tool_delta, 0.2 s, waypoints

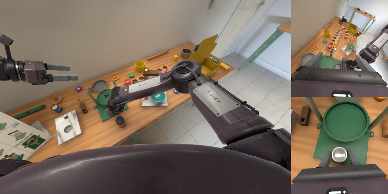R -222 614 300, -36 87 34, 68 0 73, 53. L -320 290 311, 68 53 51, 69 -22 -69, 110. Base. Camera 657, 0 84 54, 100 0 0

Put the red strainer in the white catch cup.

R499500488499500501500 L500500500500500500500 B500500500
